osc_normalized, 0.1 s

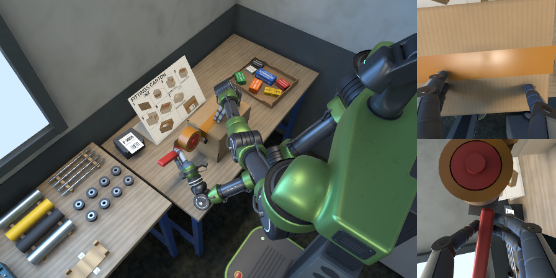R 611 54 240, 93 -34 -12, -10 8 -99, 16, tips 0 -17 145, 12 18 145, -12 14 145. L 581 -289 223, 14 0 -99, -16 -99 -2, 126, tips 0 76 145, 12 -74 147, -12 -74 147. Base. Camera 66 544 1368, 35 -46 -82, -79 -61 1

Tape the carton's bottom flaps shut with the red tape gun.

[-0.004, 0.012, 0.005, 0.008, 0.001, 0.000, 0.98, 0.000, 0.000, 0.000, 0.000, 0.000, 0.000, 0.000, 0.000, 0.000, 0.000, 0.000, 0.000, 0.000, 0.000, 0.000, -0.87, 0.000, 0.000, 0.000, 0.000, 0.000, 0.000, 0.000, 0.000, 0.000, 0.000, 0.000, 0.000]
